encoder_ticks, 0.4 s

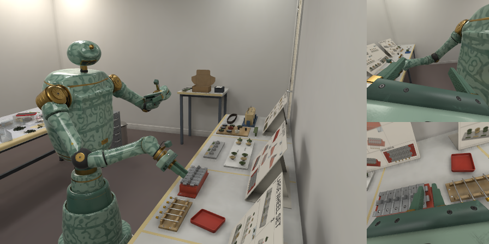R joints 41 15 -37 83 17 -67 -120, 672 -157 904, 83 0 -56, 0 -100 -1, 21. L joints 32 50 -19 125 -69 70 -87, 361 107 1157, -10 -99 -7, -96 11 -25, 110. Torso joints 342. Base. Camera 1032 -1188 1469, -32 90 -28, 94 33 -1
2517,2222,1622,2992,2239,1287,678,21,2412,2613,1832,3467,1259,2843,1059,110,342,0,0,2048

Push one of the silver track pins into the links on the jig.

2410,2362,1641,3082,2219,1397,678,40,2412,2614,1832,3467,1259,2843,1059,110,342,0,0,2048
